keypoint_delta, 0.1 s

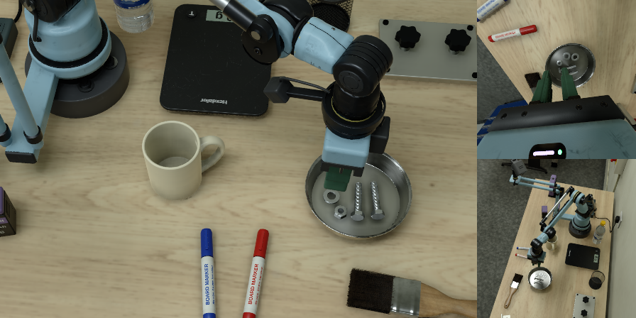R 128 803 471, 0 100 0, 18 0 98, 22. Camera 1820, 0 85 52, 100 0 0

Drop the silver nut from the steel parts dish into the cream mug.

R513542505502500499503500499
